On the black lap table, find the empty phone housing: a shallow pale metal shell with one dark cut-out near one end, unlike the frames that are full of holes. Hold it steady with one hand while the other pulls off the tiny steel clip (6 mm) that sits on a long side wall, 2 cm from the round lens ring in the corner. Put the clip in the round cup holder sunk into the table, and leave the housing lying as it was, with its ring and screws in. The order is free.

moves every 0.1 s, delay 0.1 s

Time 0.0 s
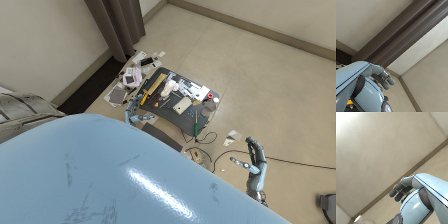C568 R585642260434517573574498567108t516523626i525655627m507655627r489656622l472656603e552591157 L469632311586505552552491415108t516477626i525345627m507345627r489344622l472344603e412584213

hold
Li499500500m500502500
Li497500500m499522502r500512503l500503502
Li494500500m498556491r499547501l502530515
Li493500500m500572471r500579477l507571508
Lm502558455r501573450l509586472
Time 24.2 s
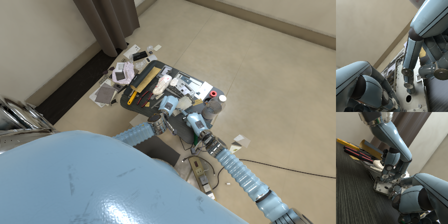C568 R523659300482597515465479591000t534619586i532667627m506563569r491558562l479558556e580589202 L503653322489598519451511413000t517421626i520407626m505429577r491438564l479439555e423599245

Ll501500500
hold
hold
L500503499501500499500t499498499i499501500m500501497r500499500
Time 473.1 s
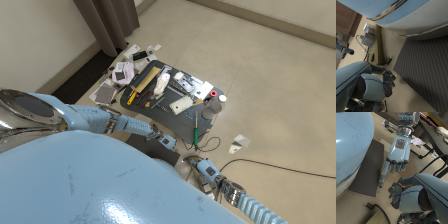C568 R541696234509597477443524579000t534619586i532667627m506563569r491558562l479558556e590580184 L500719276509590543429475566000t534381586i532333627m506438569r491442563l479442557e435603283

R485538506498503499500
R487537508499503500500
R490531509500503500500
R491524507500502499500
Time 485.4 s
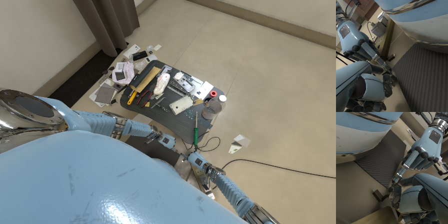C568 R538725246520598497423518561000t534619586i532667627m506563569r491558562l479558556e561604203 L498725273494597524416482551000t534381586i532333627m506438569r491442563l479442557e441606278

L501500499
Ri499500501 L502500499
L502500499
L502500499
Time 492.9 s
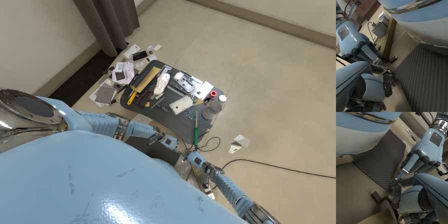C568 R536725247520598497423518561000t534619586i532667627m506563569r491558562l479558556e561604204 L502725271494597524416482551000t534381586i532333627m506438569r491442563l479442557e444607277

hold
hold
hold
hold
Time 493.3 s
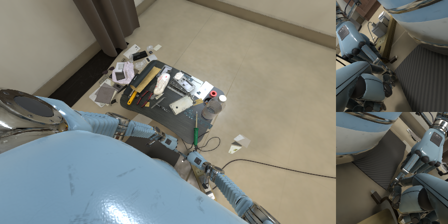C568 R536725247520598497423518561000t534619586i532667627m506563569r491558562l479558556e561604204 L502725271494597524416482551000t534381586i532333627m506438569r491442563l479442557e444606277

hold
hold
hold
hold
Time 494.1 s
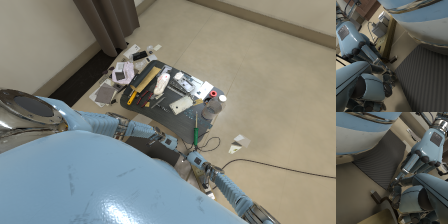C568 R536725247520598497423518561000t534619586i532667627m506563569r491558562l479558556e561604204 L502725271494597524416482551000t534381586i532333627m506438569r491442563l479442557e444606277

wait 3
L500500500
hold
hold
R499499501
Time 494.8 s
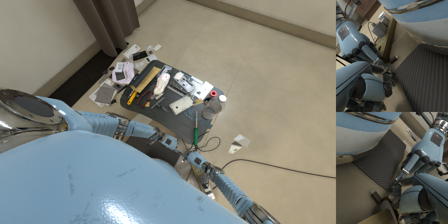C568 R536725247520598497423518561000t534619586i532667627m506563569r491558562l479558556e561604204 L502725271494597524416482551000t534381586i532333627m506438569r491442563l479442557e444606277

hold
Ri500499501
R499500500i500500501
hold
hold
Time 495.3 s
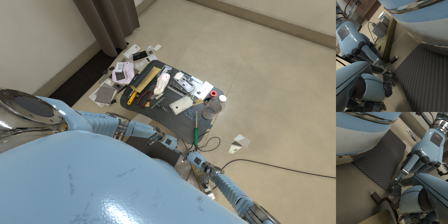C568 R536725247520598497423518561000t534619586i532666627m506563569r491558562l479558556e561604204 L502725271494597524416482551000t534381586i532333627m506438569r491442563l479442557e444606277

Ri500501499
L501500500
hold
Ri501501499
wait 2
Li500499500
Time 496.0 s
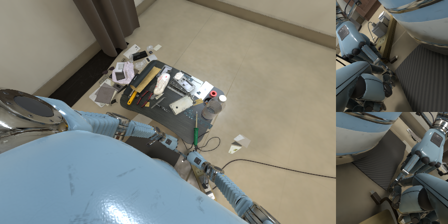C568 R536725247520598497423518561000t534619586i532666627m506563569r491558562l479558556e561604204 L502725271494597524416482551000t534381586i532334627m506438569r491442563l479442557e444606277

hold
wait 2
Ri500502500
Li500499499
hold
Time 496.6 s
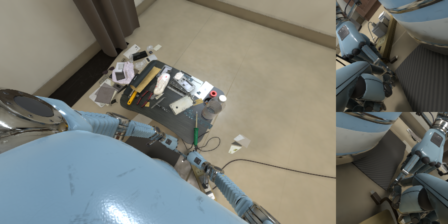C568 R536725247520598497423518561000t534619586i532667627m506563569r491558562l479558556e561604204 L502725271494597524416482551000t534381586i532334628m506438569r491442563l479442557e444607277

Ri500503498 Li500498499
hold
Li500498499
hold
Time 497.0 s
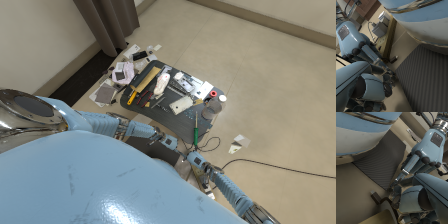C568 R536725247520598497423518561000t534619586i532667627m506563569r491558562l479558556e561604204 L502725271494597524416482551000t534381586i532334628m506438569r491442563l479442557e444606277

Li500498498
Ri501502498
hold
hold
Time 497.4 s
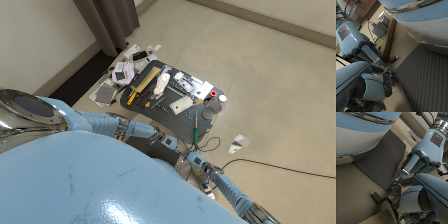C568 R536725247520598497423518561000t534619586i532667627m506563569r491558562l479558556e561604204 L502725271494597524416482551000t534381586i532334627m506438569r491442563l479442557e444606277

Ri500502498
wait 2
Ri500502499
Ri500501499
Li500497498
Ri500501499
Ri500501500
Ri500501500 Li500497499
hold
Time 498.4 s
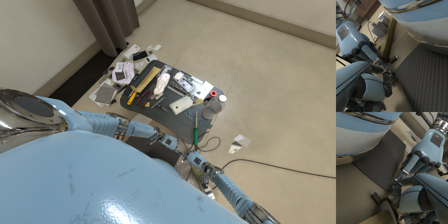C568 R536725247520598497422518561000t534619586i532666627m506563569r491558562l479558556e561604204 L502725271494597524416482551000t534381586i532333627m506438569r491442563l479442557e444606277

Ri500503499
hold
Ri501504498
hold
hold
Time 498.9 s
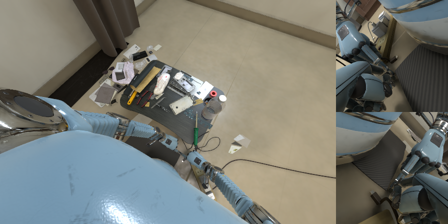C568 R536725247520598497423518561000t534619586i532667628m506563569r491558562l479558556e561604204 L502725271494597524416482551000t534381586i532333627m506438569r491442563l479442557e444607277

Li500498498
hold
L500500500500500499500
R500500500501499500500 L500501500499500498500
R500501500502499501500 L500501499498500498500
R500501500502499501500 L499501499498500498500
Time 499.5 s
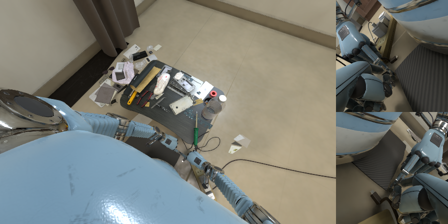C568 R536725247520598498422517560000t534619586i532667627m506563569r491558562l479558556e561604204 L502725271495597523416484551000t534381586i532333627m506438569r491442563l479442557e445607276

R500501501502499501500 L499502500499500497500i501498499
L500502500499500497500
R499500501 L500501500499500499500
hold
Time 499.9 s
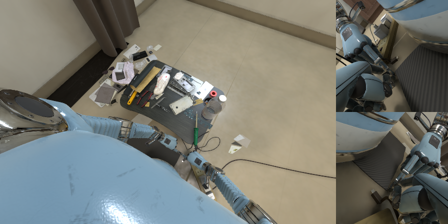C568 R536726247519598501421515560000t534619586i532667627m506563569r491558562l479558556e559605205 L502726271499598521415488552000t534381586i532333627m506438569r491442563l479442557e448608274

Ri500503498 L500500499
Li500497498
hold
hold
Ri500503497 Li501496498
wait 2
Ri500503498
Ri500502499
Ri500503498 Li501497497
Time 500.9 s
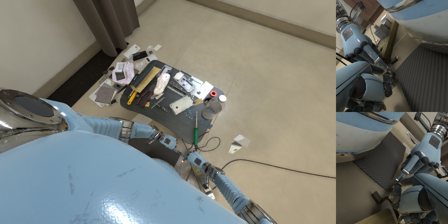C568 R536726247519598500421515560000t534619586i532666627m506563569r491558562l479558556e559605205 L502726271499598521415488552000t534381586i532333627m506438569r491442563l479442557e449608274

Ri500502499
hold
hold
Li500497498
Li500497499
Ri499502499
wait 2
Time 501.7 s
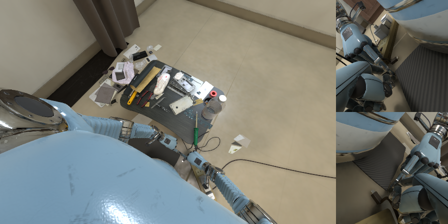C568 R536726247519598501421515560000t534619586i531666627m506563569r491558562l479558556e559605205 L502726271499598521415488552000t534381586i532333627m506438569r491442563l479442557e449608274

R500499501i500503499 L500499499
hold
R500499501i500504498 L500498499
R500498501
R500497501i500503498 L500497499i501497498
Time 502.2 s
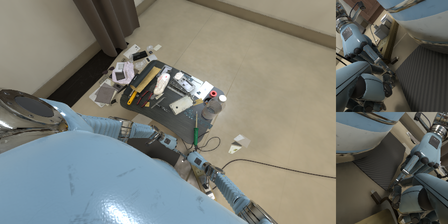C568 R536725247519598501421515560000t534619586i531666628m506563569r491558562l479558556e559605204 L502726271499598521415488552000t534381586i531333627m506438569r491442563l479442557e447607274

R500497501 L500497499
R500497500 L500497499
R500497500i500504498 L500497499i502497497
R499496501 L500496499
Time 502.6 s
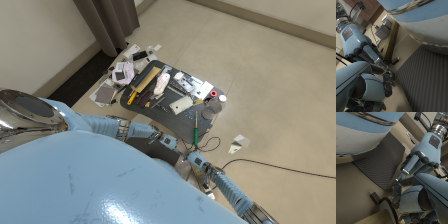C568 R536724247519598500421515560000t534619586i532666627m506563569r491558562l479558556e561604203 L502725271499598521415488552000t534381586i531333628m506438569r491442563l479442557e445607275

R499496501 L500496500
R500496500i500504497 L501496499
R500495500i500505497 L501496499i501497498
R499495501i500504497 L500495499
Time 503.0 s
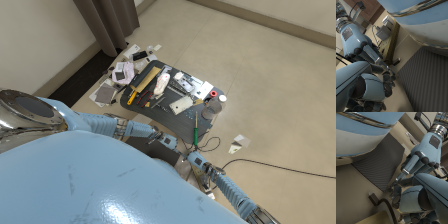C568 R536723247519598500421515559000t534619586i532667627m506563569r491558562l479558556e563604202 L502723271499598521415488552000t534381586i532334627m506438569r491442563l479442557e443607277

R499495501 L500495499i501497499
R500496500i500504496 L501496499i501496498
R500496501i500503497 L501497499
L500498500
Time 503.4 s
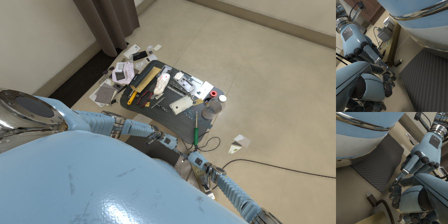C568 R536721247519598500421515559000t534619586i532667627m506563569r491558562l479558556e565602200 L502721271499598521415488552000t534381586i532334627m506438569r491442563l479442557e440606278

Ri500503498 Li500496498
Ri499503499
L501499499
hold
Ri500503498
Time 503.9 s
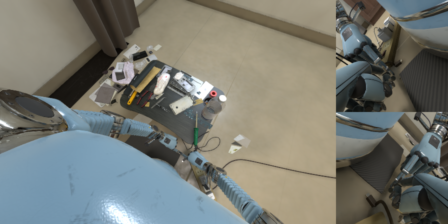C568 R536721248519598500421515559000t534619586i532667627m506563569r491558562l479558556e566602200 L502721271499598521415488552000t534381586i531333627m506438569r491442563l479442557e439605279

R500500500
R501500499500500500500 L499500500i501496497
R502500499 L498500501
Li501497498
hold
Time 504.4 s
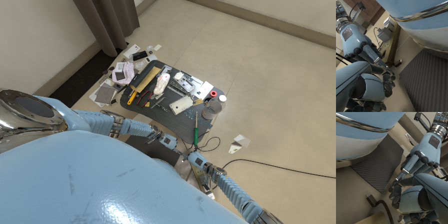C568 R536721247519598501421515559000t534619586i532668626m506563569r491558562l479558556e566602200 L501721271499598521415488552000t534381586i532332626m506438569r491442563l479442557e439605279

hold
R501502499 L499502500i501499499
R502504498500499501500i500501500 L498504500499499500500i501500500
R502505498i500499501 L498505499498498501500i500501501
R501506498i500498501 L498506499i499502501
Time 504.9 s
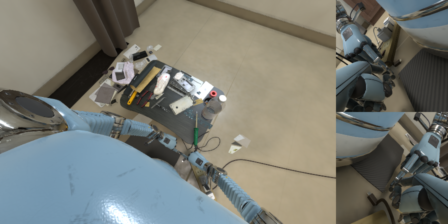C568 R537722247518598501420514559000t534619586i532669625m506563569r491558562l479558556e565603201 L501722271499598520415489551000t534381586i533331625m506438569r491442563l479442557e440606278

R501505498i500498501 L499505500499499501500i499502501
R501504499499499501500 L499504500499499501500
R501503499 L499503500
R501502500 L499503499500499500500
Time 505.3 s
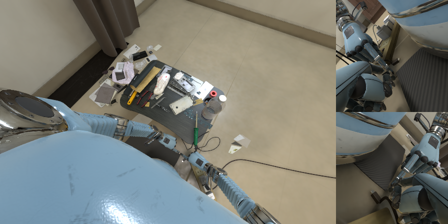C568 R538724246517599500420514558000t534619586i532667627m506563569r491558562l479558556e562604204 L500724271497598518414488550000t534381586i532333627m506438569r491442563l479442557e444607276

R500501500
hold
hold
R500501500 L500501500
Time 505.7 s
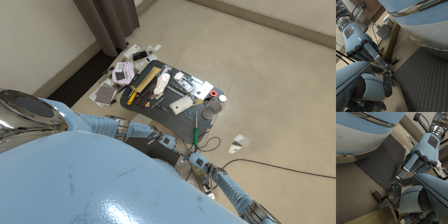C568 R538725246517599500419514558000t534619586i532667627m506563569r491558562l479558556e561604205 L500725270497598518414488549000t534381586i532333627m506438569r491442563l479442557e445607275

R500502500 L500502500
R500502500 L500502500
R500502500 L500502500
L500501500
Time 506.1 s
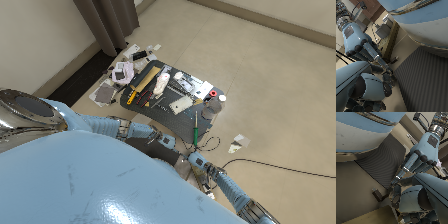C568 R538725246517599500420514558000t534619586i532667627m506563569r491558562l479558556e560605206 L500726270497598518414488549000t534381586i532333627m506438569r491442563l479442557e446607274

hold
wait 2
L501500499
R499501500
hold
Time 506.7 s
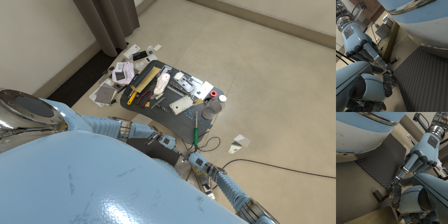C568 R538726246517599500420514558000t534619586i532667627m506563569r491558562l479558556e559605206 L500726270497598518414488549000t534381586i532333627m506438569r491442563l479442557e447608274

L501500499
R499500500
hold
L501500499
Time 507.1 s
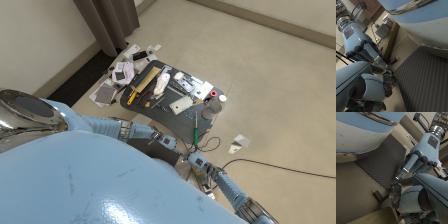C568 R537726246517599500420513558000t534619586i532667627m506563569r491558562l479558556e558605206 L500726270497598518414488549000t534381586i532333627m506438569r491442563l479442557e447608274

R499500501
hold
Ri501500500 L501500500
L501500499i500500501
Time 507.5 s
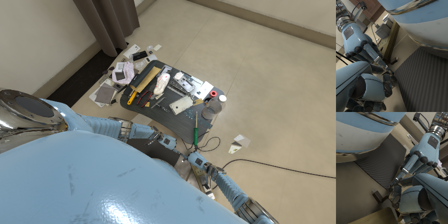C568 R537726247517599500420514558000t534619586i532667627m506563569r491558562l479558556e558605207 L501726270497598518414488549000t534381586i532333627m506438569r491442563l479442557e448608274

L501500499
Li500501500
Li501499499
R499500500 Li501499499
Li501500500
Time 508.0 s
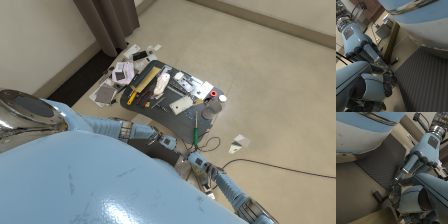C568 R537726247517599500420514558000t534619586i532667627m506563569r491558562l479558556e558605207 L501726269497598518414488549000t534381586i532333627m506438569r491442563l479442557e448608273

Li500501500
hold
hold
hold
Ri499500500
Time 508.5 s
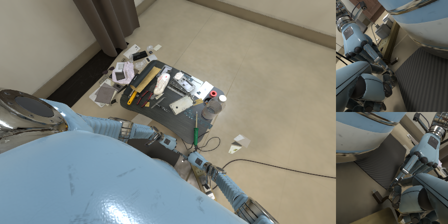C568 R537726247517599500420514558000t534619586i532667627m506563569r491558562l479558556e558605206 L501726269497598518414488549000t534381586i532333627m506438569r491442563l479442557e448608273

L501500500
R499500501
hold
Ri501500500
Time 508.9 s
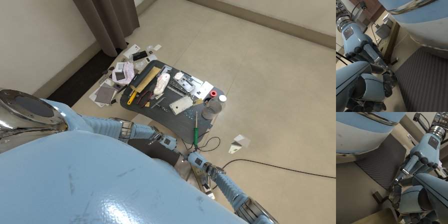C568 R536726247517599500419514558000t534619586i531667627m506563569r491558562l479558556e558605207 L501726269497598518414488549000t534381586i532333627m506438569r491442563l479442557e448608273

R500500500
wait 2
L501499499
R499500500
hold
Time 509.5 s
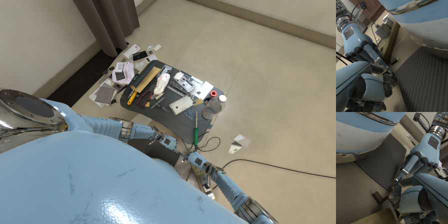C568 R536726247517599500420514558000t534619586i532667627m506563569r491558562l479558556e558605207 L501726269497598518414488549000t534381586i532334627m506438569r491442563l479442557e448608273

Li500499500
Ri500501499
hold
hold
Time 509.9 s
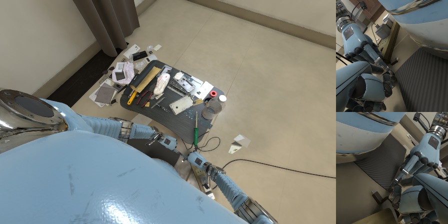C568 R536726247517599500420514558000t534619586i532666628m506563569r491558562l479558556e558606207 L501726269497598518414488549000t534381586i532334628m506438569r491442563l479442557e448608274

hold
Li500498499
Ri501502499
hold
hold
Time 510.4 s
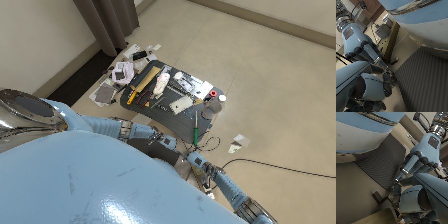C568 R536726247517599500420514558000t534619586i532666627m506563569r491558562l479558556e558606207 L501726269497598518414488549000t534381586i532334628m506438569r491442563l479442557e448608274

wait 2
Li500498498
hold
Li500497498
Ri501502499
hold
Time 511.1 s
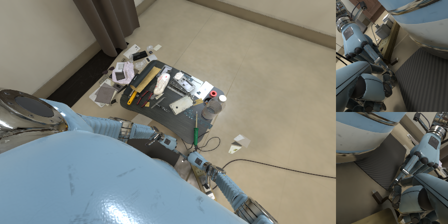C568 R536726247517599500420514558000t534619586i532666627m506563569r491558562l479558556e558605207 L501726269497598518414488549000t534381586i532334627m506438569r491442563l479442557e448608274

hold
Ri501503498
hold
Li500497498
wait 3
R498500501 L501500499
